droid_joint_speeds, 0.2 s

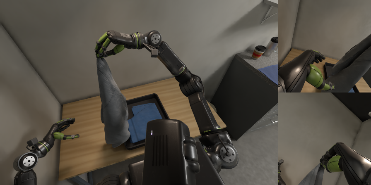R joints 105 6 -46 62 130 -50 -31, 441 146 709, -5 87 -50, -3 50 87, 0, tips 15 43 124, 22 50 126, 5 50 126, -12 47 122, -27 48 109. L joints -45 66 67 116 123 -55 33, 375 362 375, 19 -88 -44, -98 -19 -4, 83, tips 15 2 124, 21 -96 126, 4 -95 125, -12 -97 122, -28 -97 106. Torso joints 452. Base. Camera -65 127 1029, 64 -16 -75, -29 -96 -4

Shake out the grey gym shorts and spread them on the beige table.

[-0.03, -0.09, 0.21, -0.27, 0.26, -0.48, -0.29, 1.00, 0.000, 0.000, 0.000, 0.000, 0.000, 0.000, 0.000, 0.000, 0.000, 0.000, 0.000, 0.000, 0.000, 0.000, 0.000, -0.09, -0.11, -0.22, 0.11, 0.24, 0.38, -0.07, 0.14, 0.000, 0.000, 0.000, 0.000, 0.000, 0.000, 0.000, 0.000, 0.000, 0.000, 0.000, 0.000, 0.000, 0.000, 0.000, 0.002, 0.000, 0.000, 0.00]
